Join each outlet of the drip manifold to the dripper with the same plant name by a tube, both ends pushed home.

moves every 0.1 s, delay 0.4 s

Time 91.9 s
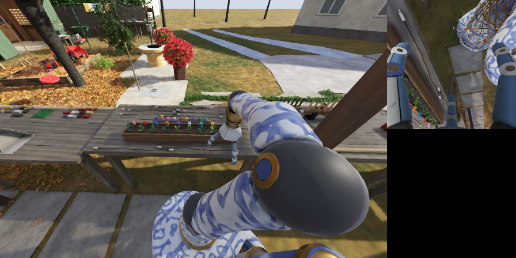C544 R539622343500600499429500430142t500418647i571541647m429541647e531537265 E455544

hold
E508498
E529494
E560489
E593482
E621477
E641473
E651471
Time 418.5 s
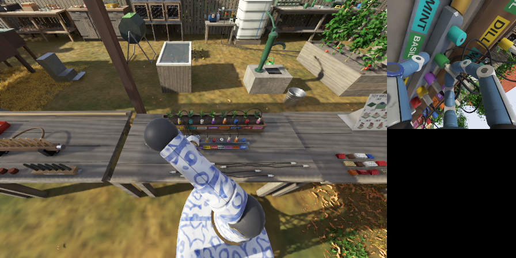C551 R499688379500565576497424565036t500450647i513504644m486504644e479573304 E500551

R501484506464504501500t500507500i508505500m491505500
R500486506469504502500m491505500
R500490506476503503500m493505501
R499496503486502502500m495504501
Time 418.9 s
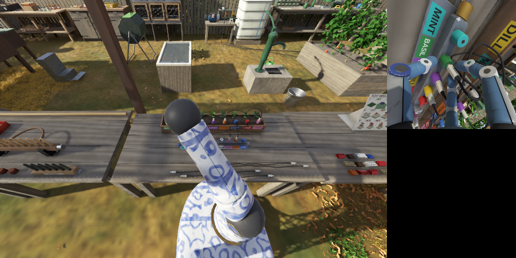C551 R499688377501589547503453588032t500465647i516509646m484509646e498560310 E500551

hold
R499500500m497503500
Rm498503500
Rt500503500i498499500m502501500
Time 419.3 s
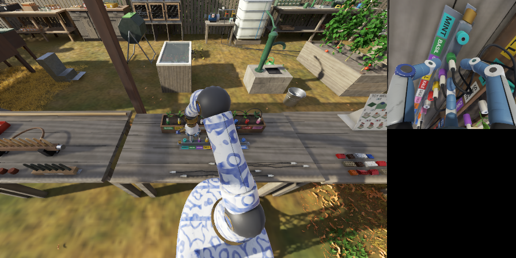C551 R499682378501600504509496600039t500471647i523513646m476513646e516561321 E500551

Rt500505500i496498500m504499500
R499500501t500505500
Rt500505500i496498500m504498500
Rt500505500i496498500m504498500
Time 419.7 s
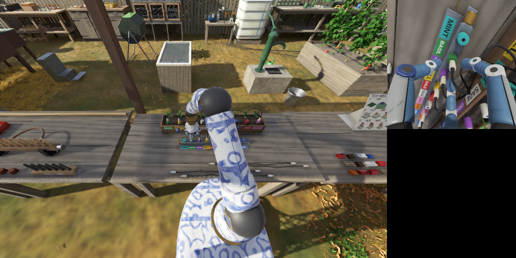C551 R499682378500600500510500600041t500472647i524514646m473515646e517562323 E500551

R500501500t500505500m504498500
Rt500505500i496498500m504499500
Rt500505500i496498500m504499500
Rt500505500i496498500m504499500
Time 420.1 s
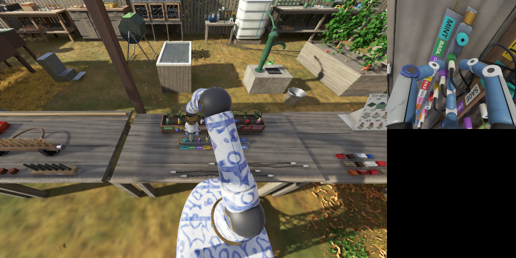C551 R499682379500600500510500600032t500477647i520512646m477512646e517563323 E500551

Rt500505500i496498500m504498500
Rt500505500i496497500m504498500
Rt500505500i496497500m504498500
Rt500505500i496497500m504498500
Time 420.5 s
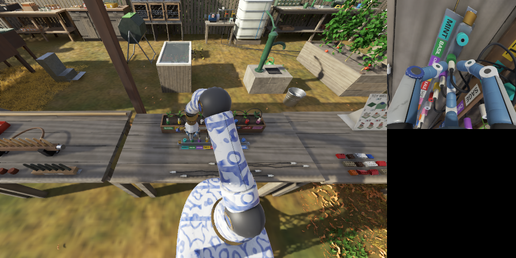C551 R499683379500600500510500600020t500484647i516509646m483510646e517563323 E500551

R500501500t500505500i496498500m504498500
Rt500500499i496498500m504498500
R501502500i496498500m500501500
R501503500t500505497i495497497m505497497
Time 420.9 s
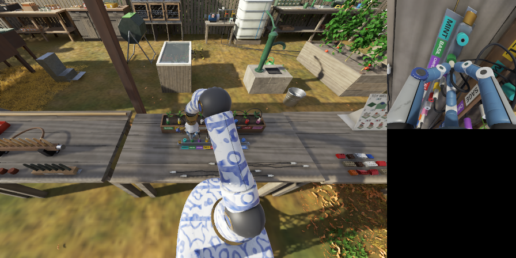C551 R499683379500600500510500600009t500490647i511507646m487507646e517563323 E500551

R501504500t500508497i493496495m507496496
R501506500i494497496
R501507500
R501508500
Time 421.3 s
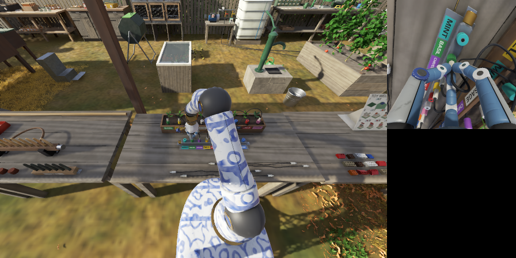C551 R499683379500600500510500600005t500491646i508505647m488506647e517563323 E500551

R500510500
R500511500m507496497
R501512500
R501510500
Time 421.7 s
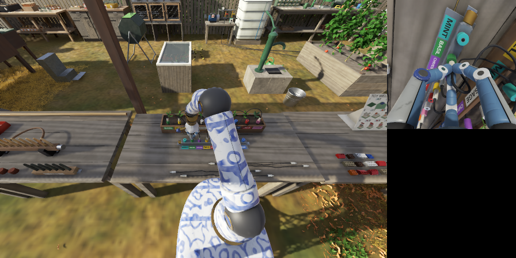C551 R499683379500600500509500600003t500494646i508505646m489506646e517563324 E500551

R501511500
hold
hold
R501508500t500504498i495497497m506497497
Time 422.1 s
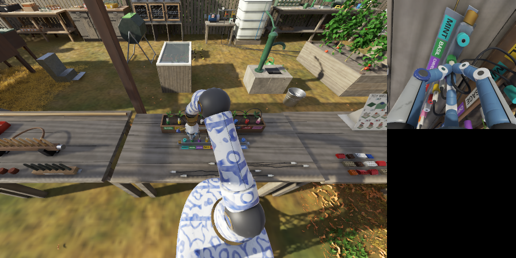C551 R499685379500600500509500600003t500493646i508505646m489506646e516564325 E500551

R501505500t500498500i500500499m502499499
R501502500t500492500i504503500m498501500
R500499500t500490501i506503501m497502501
R500491500t500490501i506504502m496502501
R500481500t500495501
R501472500t500499500i502501501m497502501
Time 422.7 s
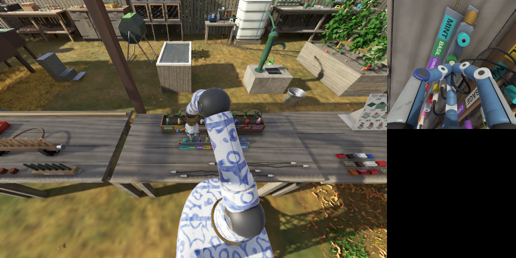C551 R499684379500600500509500600004t500492646i509505645m489506646e516564324 E500551

R502467499499501501500m499501500
R511467492496509504500
R522472484493518508500m501500500
R529480480491523511500
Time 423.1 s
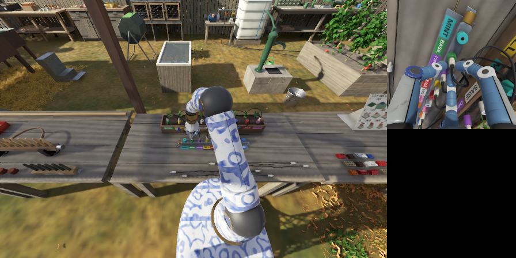C551 R499679379500600500509500600018t500482647i514508647m485508647e517562322 E500551

R530486479489524512500
R530491479489524511500
R531494478489524511500
R532497477490524511500
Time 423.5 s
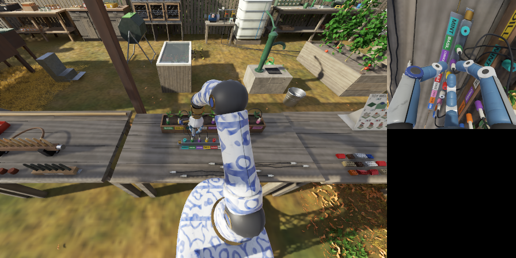C551 R505666374491599494527508596018t500483646i515508647m485509647e524553316 E500551

R532499476490524511500
R532500475489525511500
R532501476490524511500
R533504476490524511500
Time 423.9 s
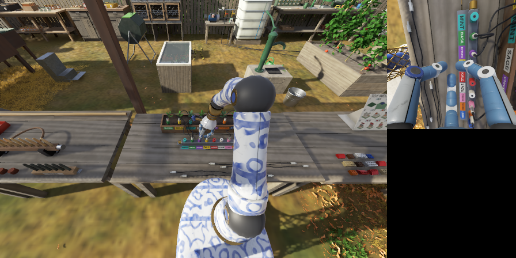C551 R517662364471595486556528578018t500483646i515508647m486509647e536549313 E500551

R533509475490524511500
R534518474490524511500
R534527473490523511500
R532537474490522511500
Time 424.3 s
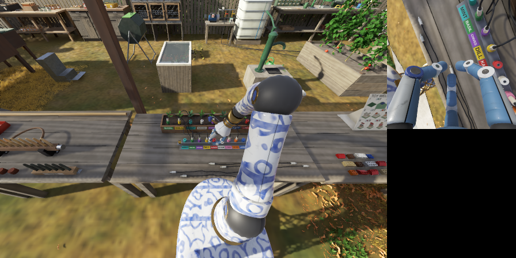C551 R530662354451586488573548548018t500483646i515508647m486509647e548546309 E500551

R525541477492520509500
R511537486495512505500
R498527495498504501500
R495515500
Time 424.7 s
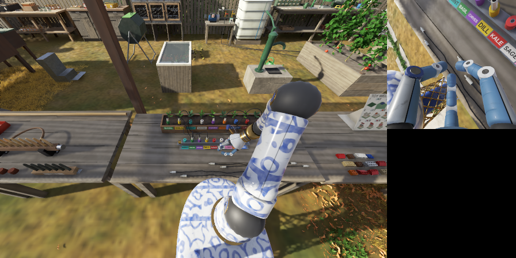C551 R544670343434575496574566513018t500483646i515508647m486509647e562551311 E500551

R498505500
hold
hold
R492506500
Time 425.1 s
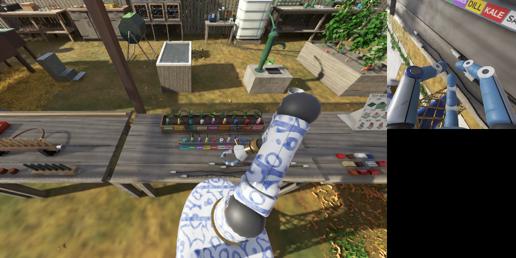C551 R547684338429570502570571498018t500483646i515508647m486509647e574563316 E500551

R484514499500501500500
R478521499
R474525499500501500500
R475525499
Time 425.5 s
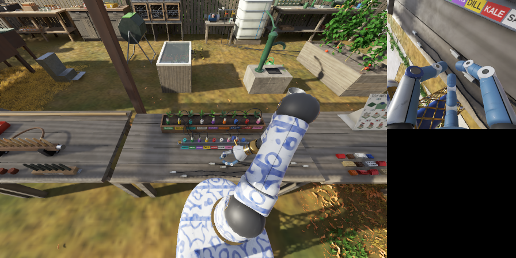C551 R547685338429571502571571498018t500483646i515508647m486509647e574563317 E500551

R481524500
R489520500
R495516500
R499511500
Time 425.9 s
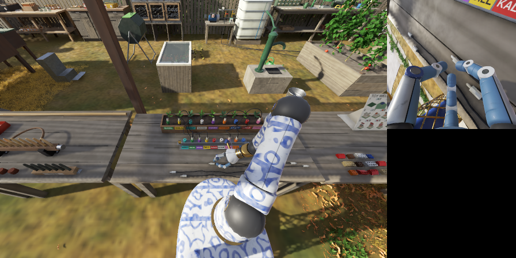C551 R537695338429570503570571497018t500483646i515508647m486509647e575569322 E500551

R500507500
R499505500
R499504500i500505501m499505502
Rm499506502
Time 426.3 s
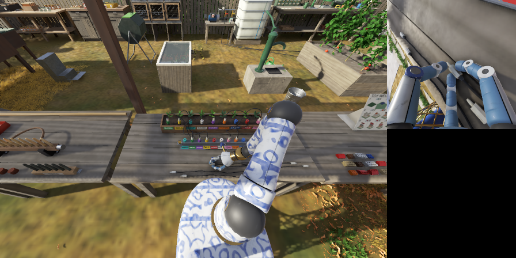C551 R532702338429570503570571497016t500483646i515506646m486506646e576577326 E500551

Ri500507502m498507503
Rt500489500i488498497m511498498
Rt500471501i478493487m522492486
Rt500470501m521493486
Rt500475500i481497489m519496487
Rm518500489
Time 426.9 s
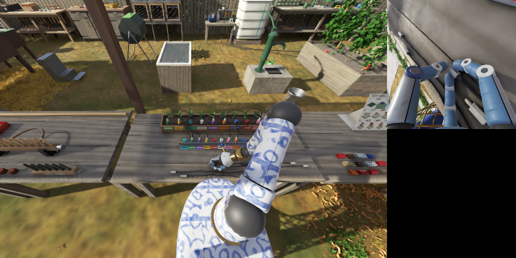C551 R533703338429570503570571497015t500483646i515503645m487503645e577578326 E500551

Rt500494499i482500490
hold
hold
hold
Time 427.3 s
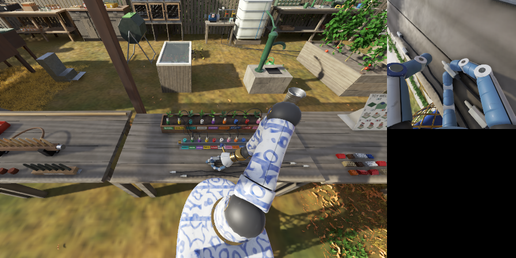C551 R532704338429571503571571497033t500451647i513499644m489498643e577579326 E500551

hold
Ri478495485m520496486
Ri477495484m522495484
hold
Ri478497486m521497486
Rm521499487
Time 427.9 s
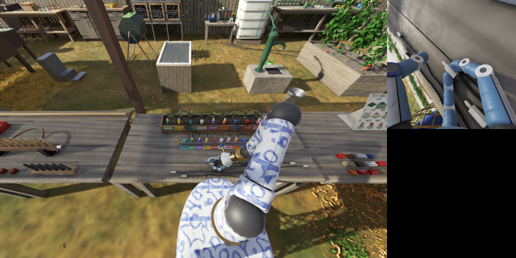C551 R532704338429571503571571497035t500448647i513500643m489499642e577579326 E500551

hold
hold
hold
hold
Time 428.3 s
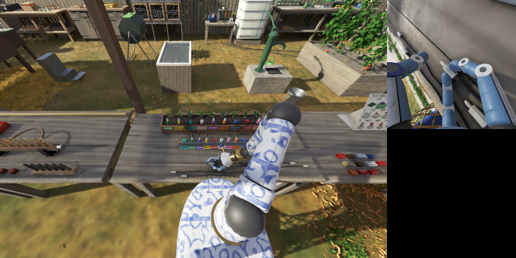C551 R533704338429571503571571497035t500448647i512497642m489496640e577579326 E500551

R500484500e491484496
R500466501501500499500
R502452506505496492500
R505444512509491485500
R505443516512488480500
R506448518513487478500
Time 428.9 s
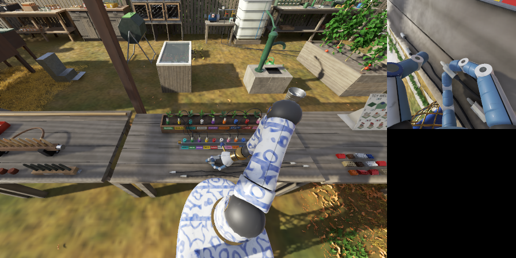C551 R532701338429571503570571497035t500448647i512497642m489496640e576576325 E500551

R506453519514486478500
R507458520514486477500
R507471519514486477500
R507484519514486477500
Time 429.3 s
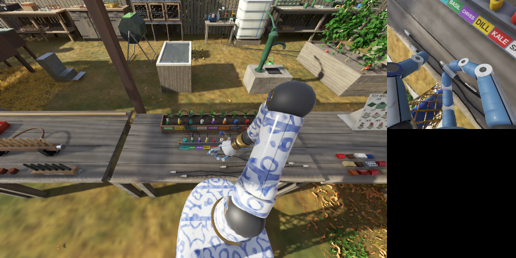C551 R535677343447585506584551516035t500448647i512497642m489496640e560551312 E500551

R508494520514486477500
R508499520514487477500
R508501519514487477500
R507502519514487477500
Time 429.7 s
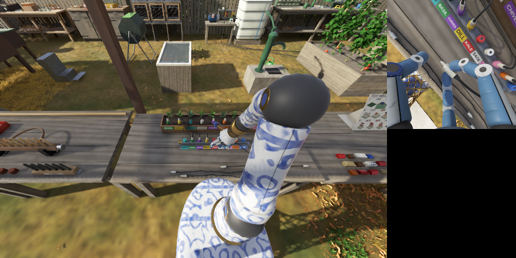C551 R539662352476595518590515542035t500448647i512497642m489496640e545538295 E500551

R508505520515486476500
R508509520515486476500
R510515521515487476500
R511521521515487476500
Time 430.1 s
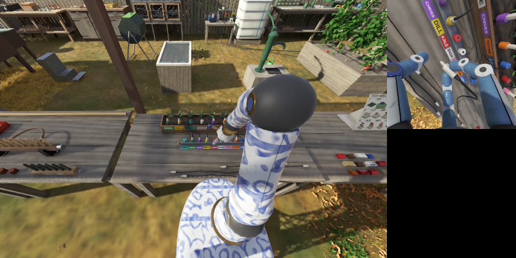C551 R544662361503594535578476558035t500447647i512497642m489496640e537536292 E500551

R512530522514488477500
R512537522512489480500
R510537517507493488500
R507531509
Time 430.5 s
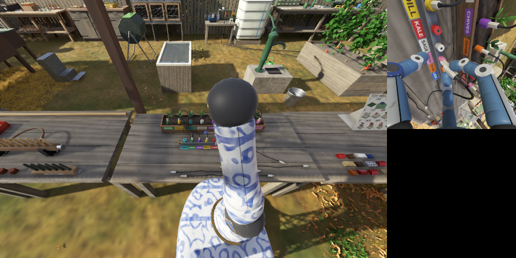C551 R548666371523579557551440562035t500447647i512497642m489496640e520542299 E500551

R505518503
hold
hold
hold
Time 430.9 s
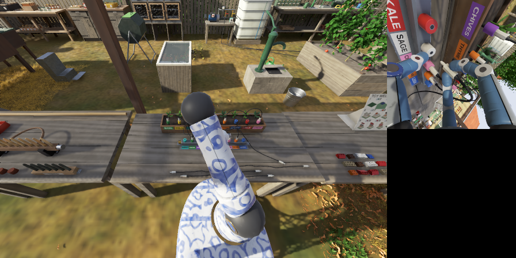C551 R552679379530564571527423558035t500447647i512497642m489496640e505563317 E500551

hold
hold
R501500500
hold
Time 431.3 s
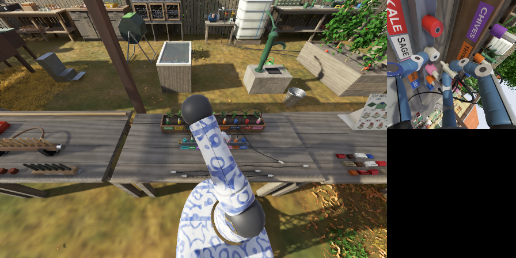C551 R553682380531564571527423558035t500447647i512497642m489496640e504568321 E500551

hold
hold
R499502498501500498500
R498505497502499497500
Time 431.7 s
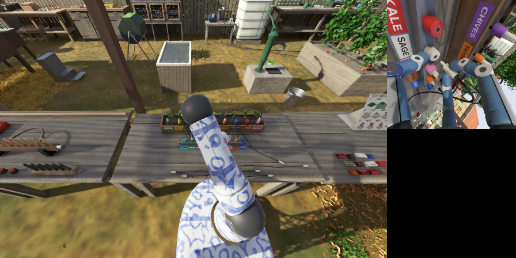C551 R553682380531564571527423558035t500447647i512497642m489496640e504568321 E500551

R497506497502499497500
R497505498502499498500
R499505499
R500505500501500499500
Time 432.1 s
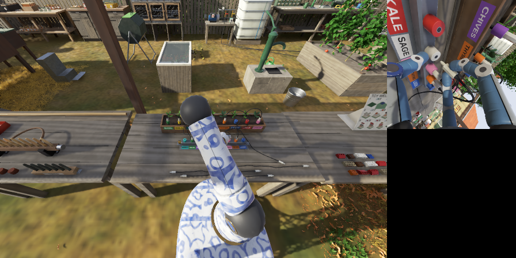C551 R552683380532563571526422557035t500447647i512497642m489496640e503568321 E500551

R502505501
R502504501
R501504501
R499505499
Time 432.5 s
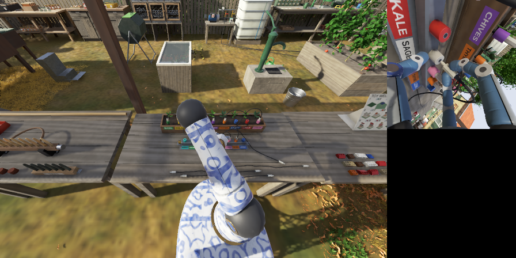C551 R552685379532560573523420556035t500447647i512497642m489496640e500573323 E500551

R499505498
R499506498
R500506499
R500505500
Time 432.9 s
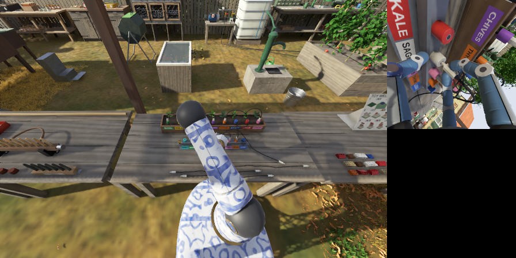C551 R552687379533560573523420555035t500447647i512498641m489496640e499575324 E500551

hold
R500502500
hold
hold
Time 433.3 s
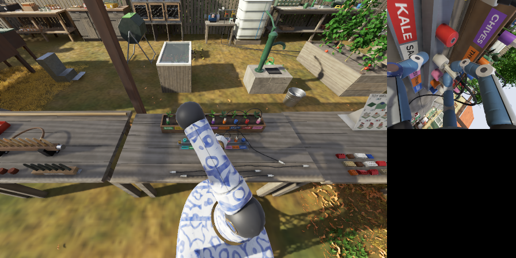C551 R552688379533559573523420555035t500447647i512500642m489499640e499577325 E500551

hold
R500501501498501501500t500506500i504509505m494511506
R500501501496502503500t500511500
R501500501490504507500t500512500
R501498501483506511500t500512500
R500493500475509516500t500512500
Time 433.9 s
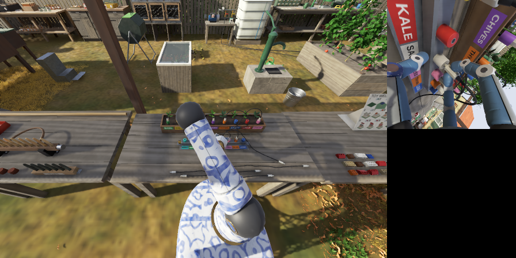C551 R552689379533560573523420555035t500447647i512500642m489499641e499577325 E500551

R500489500470511520500t500512500i501501500
R502485502468512521500i509505500m492505500
R504484505468512521500
R503486506473510518500m493504500
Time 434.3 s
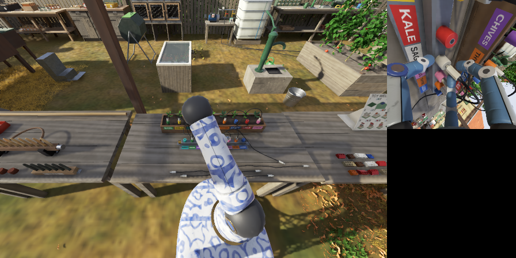C551 R552689379531569565531428562036t500458647i515508647m484509646e506568323 E500551

R502491505479507514500
R501496503488504509500
hold
hold
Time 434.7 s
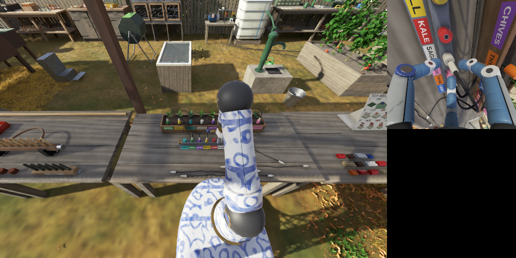C551 R551685378513597520560477577036t500471647i521512647m479513646e532556321 E500551

hold
hold
hold
R499500501t500505500i495497500m504498500
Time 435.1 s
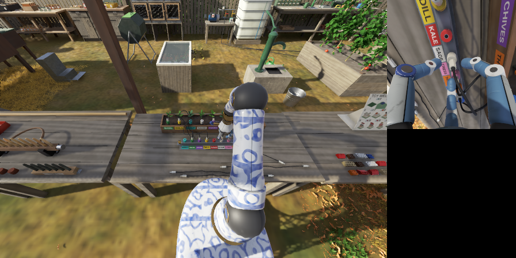C551 R552682379500600500567500575041t500472647i525514647m475514646e541560324 E500551

R498500503
Rt500505500m504498500
R500501500t500505500i495497500m504497500
Rt500505500i495497500m504497500
R500501500t500505500i495497500m504497500
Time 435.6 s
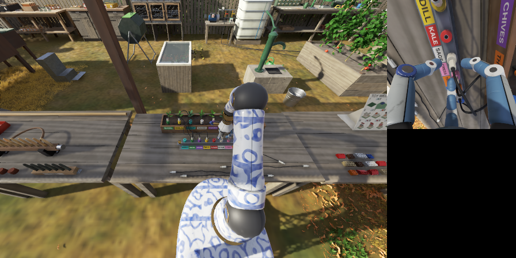C551 R552682379500600500566500575037t500474647i523513647m477514647e541560325 E500551

Rt500505500i495497500m504498500
Rt500505500i495497500m504498500
Rt500505500i495497500m504498500
Rt500505500i495497500m504498500
